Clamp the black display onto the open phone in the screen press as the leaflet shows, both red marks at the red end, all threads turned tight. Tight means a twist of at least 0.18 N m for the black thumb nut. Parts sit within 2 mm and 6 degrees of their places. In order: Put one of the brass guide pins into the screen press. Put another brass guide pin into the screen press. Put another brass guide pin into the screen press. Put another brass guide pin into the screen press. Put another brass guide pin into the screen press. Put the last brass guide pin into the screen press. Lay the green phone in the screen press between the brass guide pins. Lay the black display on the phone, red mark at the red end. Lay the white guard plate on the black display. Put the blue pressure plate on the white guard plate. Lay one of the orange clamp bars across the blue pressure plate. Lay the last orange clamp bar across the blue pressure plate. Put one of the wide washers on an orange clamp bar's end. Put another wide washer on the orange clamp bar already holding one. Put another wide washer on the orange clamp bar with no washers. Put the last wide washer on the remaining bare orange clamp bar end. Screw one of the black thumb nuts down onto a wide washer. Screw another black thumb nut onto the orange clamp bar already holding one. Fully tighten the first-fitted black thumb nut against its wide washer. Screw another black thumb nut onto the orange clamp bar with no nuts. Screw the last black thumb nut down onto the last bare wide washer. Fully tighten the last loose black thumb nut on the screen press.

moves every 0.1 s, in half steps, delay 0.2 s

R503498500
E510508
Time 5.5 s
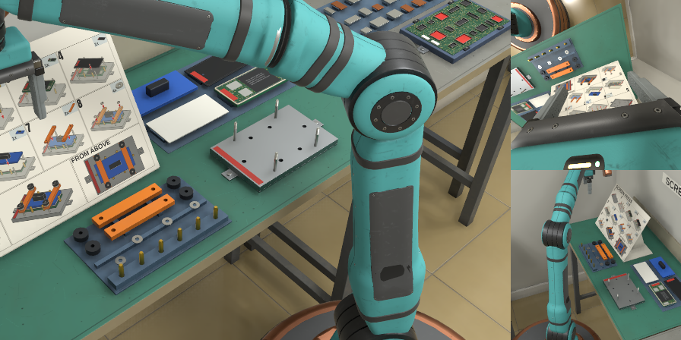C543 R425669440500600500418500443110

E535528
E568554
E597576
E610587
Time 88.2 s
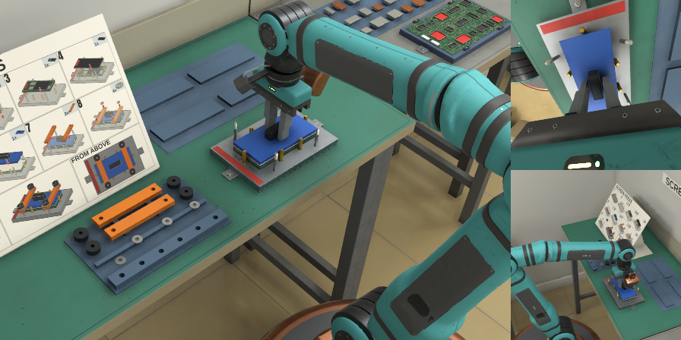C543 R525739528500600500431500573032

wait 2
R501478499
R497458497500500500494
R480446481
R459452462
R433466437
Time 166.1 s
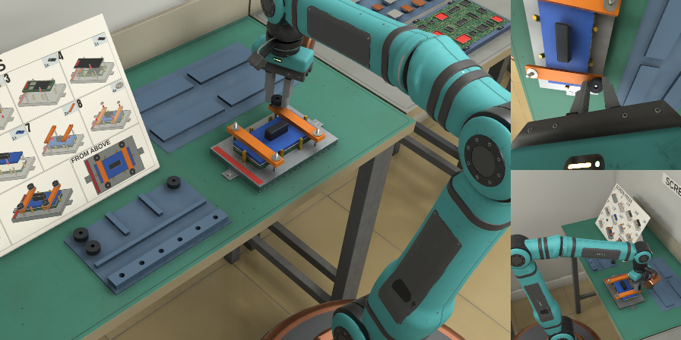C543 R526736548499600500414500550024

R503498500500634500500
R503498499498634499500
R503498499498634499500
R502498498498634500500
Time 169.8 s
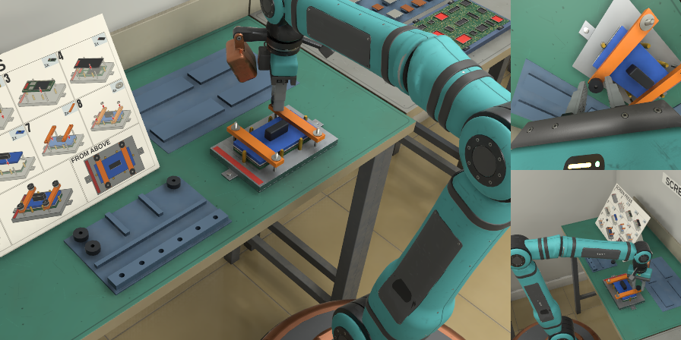C543 R526736548500600500515500401034

R501498498500366500500
R501498499500366500500
R502498499500374500500
R501498497500410500500
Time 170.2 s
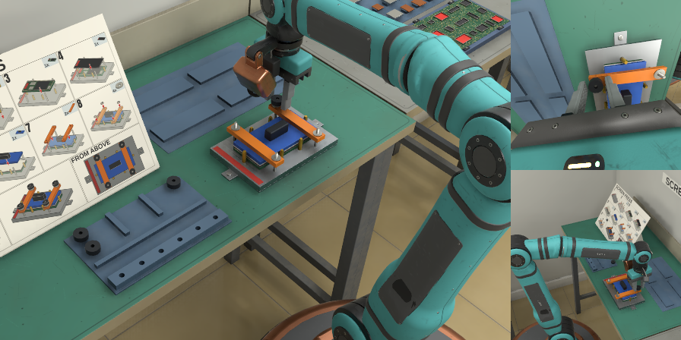C543 R526736548500600500580500441034

R501498498500452500500
hold
R500498500500496500485
hold
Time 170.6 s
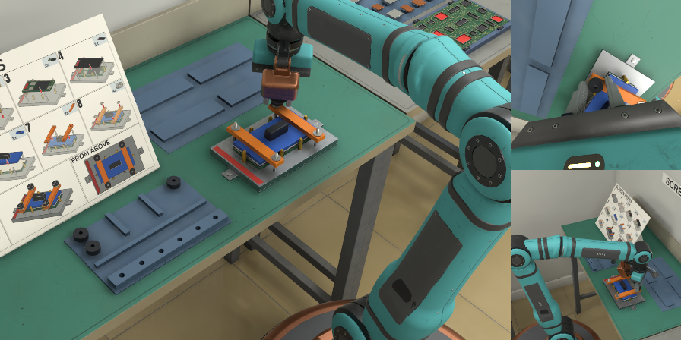C543 R526736548499600500600501494034

hold
R502498498
R502498498500508500500
R502498498500544500495
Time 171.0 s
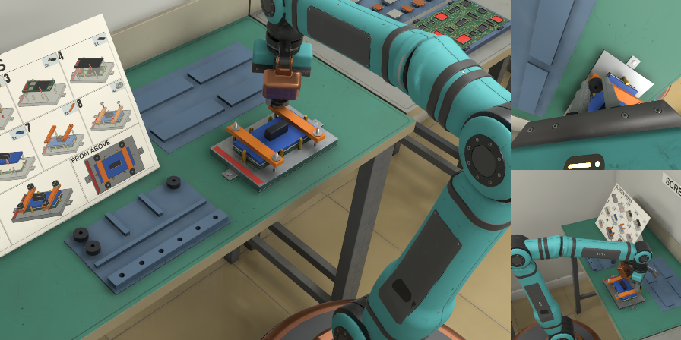C543 R526736548500600500600500496024

R502498498500586500500
R502498498500616500500
R501498498500628500500
R501498497500632500500
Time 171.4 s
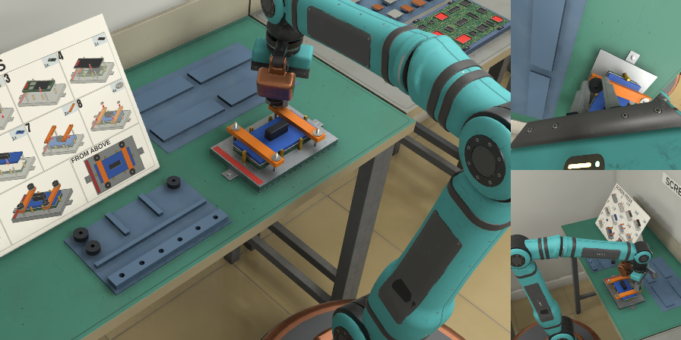C543 R526736548500600500597500475024

R502498499500634500500
R501498499499634501500
R501498498499634502500
R501498498500634500500
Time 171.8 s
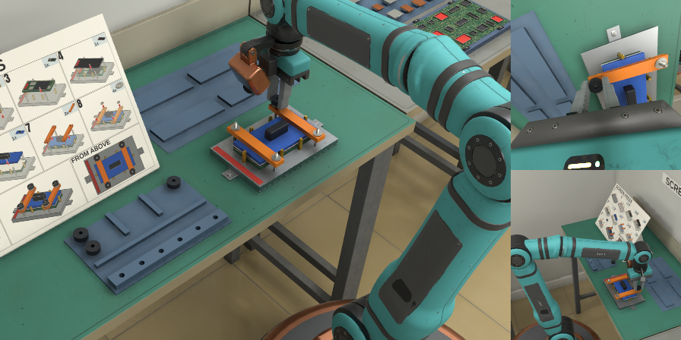C543 R526736548500600500553500415024

R500498498500634500500
R500498500500634500500
R500498500500634500500
R500498500500634500500
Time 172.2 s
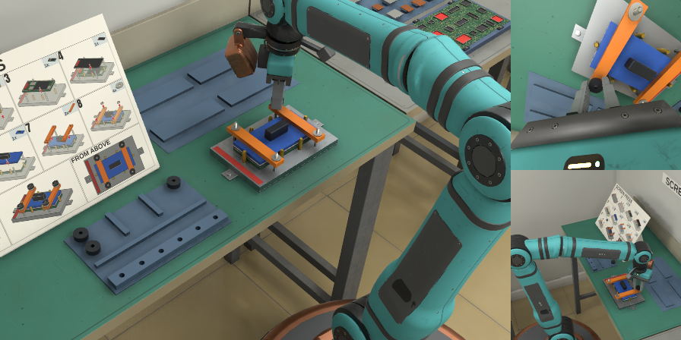C543 R526736548500600500477500403024

R500498500500634500500
R500498500500634500500
R500498500502634501500
R502498501502634501500
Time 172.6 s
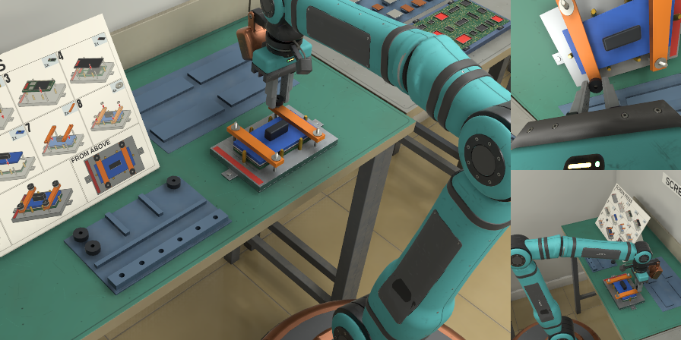C543 R526736548500600500415500447024

R502498500502634500500
R502498500500634500500
R502498500500634500500
R502498499500634500500
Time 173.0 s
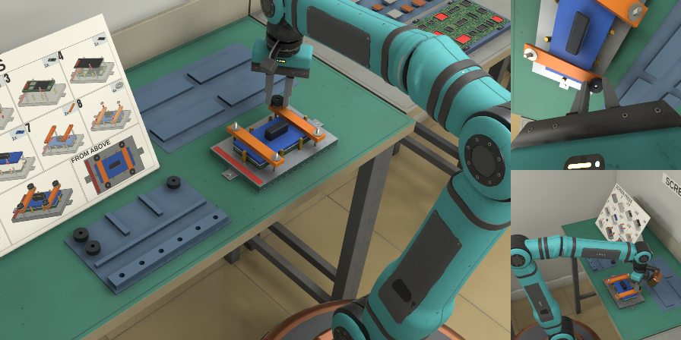C543 R526736548500600500403500523024

R502498499500634500500
R503498500500634500500
R503498499500634500500
R503498499498634499500
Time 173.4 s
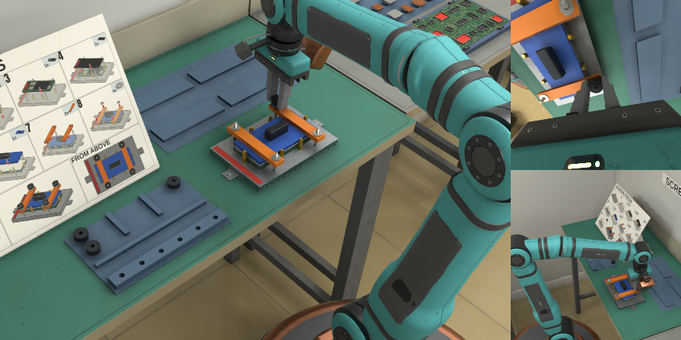C543 R526736548499600500447500585024

R502498498498634500500
R502498500498634500500
R502498500498626500500
R502498499500590500500
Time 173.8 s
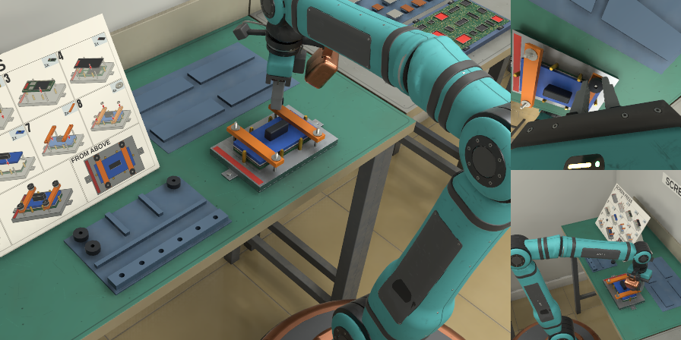C543 R526736548499600501523500597024

hold
hold
R501498499500504500500
hold
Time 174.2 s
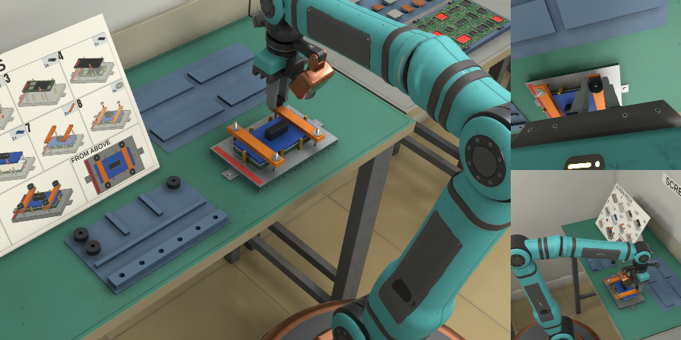C543 R526736548500600501572500569024

hold
R501498499500500500511
hold
hold
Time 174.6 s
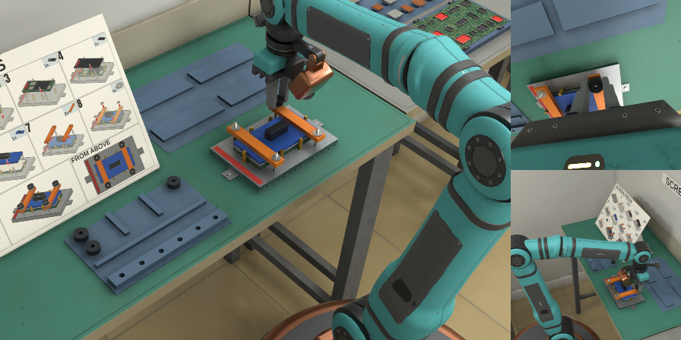C543 R526736548500600501574500568024

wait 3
R501478499
R498458493500496500500
R479450475500474500500
R456458451500446500500
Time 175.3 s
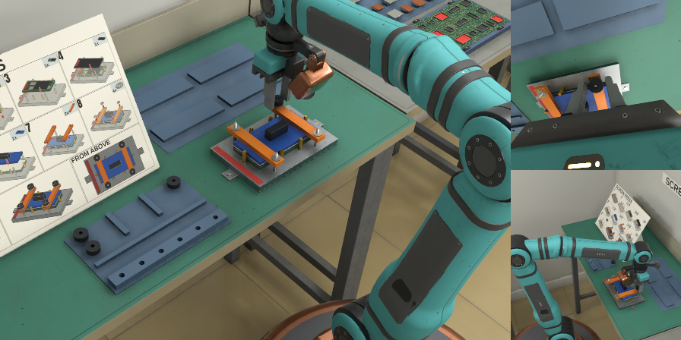C543 R526736548500600500574500568035

R431474425500418500500
R416488409500398500500
R407500400500388500500
R404508398498384501500
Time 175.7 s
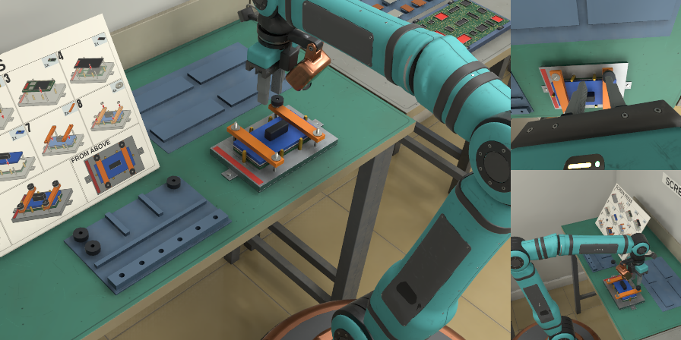C543 R519729541500600500554500584035

R403514397498384500500
R403518395498384500500
R403524395500384502500
R405528398499386502500
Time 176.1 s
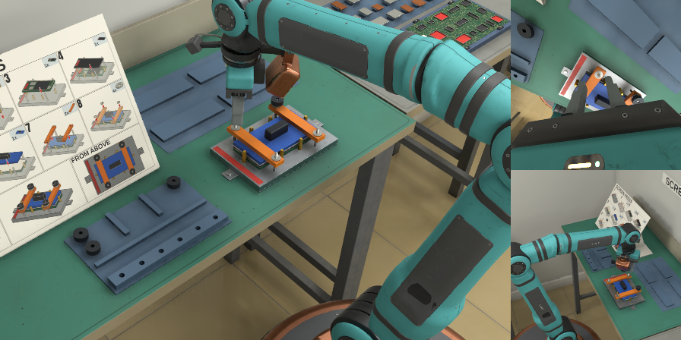C543 R504729525500600500491500600035

R409536401499390502500
R415540408497400501500
R433544428499422501500
R456542451498446501500
